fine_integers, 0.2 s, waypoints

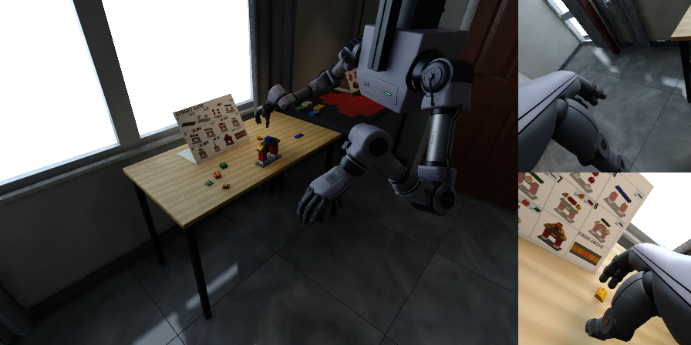R 352 -560 156, 0 0 -100, 38 -93 -1, 56, tips 15 11 124, 24 82 125, 5 82 125, -11 40 66, -27 38 59. L 460 340 288, 0 0 -100, -100 0 0, 96, tips 15 12 123, 26 -105 124, 5 -106 125, -16 -106 122, -40 -102 103. Base. Camera 777 843 789, -23 -80 -55, -96 28 -1
35236,-55968,15634,-30769,-6068,48,5581,1482,1136,12432,2370,8232,12540,500,8201,12513,-1129,3981,6570,-2713,3802,5922,46032,33978,28792,22203,-22214,32,9600,1503,1198,12309,2592,-10543,12443,500,-10620,12530,-1612,-10633,12168,-3972,-10203,10318,0,0,0

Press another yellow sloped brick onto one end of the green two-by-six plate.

34637,-60972,12038,-30984,-5022,-12,5615,1487,1171,12431,2364,8191,12542,500,8224,12512,-1135,3980,6579,-2732,3795,5862,46000,34004,28783,22214,-22214,19,9600,1502,1196,12309,2592,-10541,12444,500,-10618,12530,-1611,-10633,12168,-3972,-10202,10319,-9,-8,-2
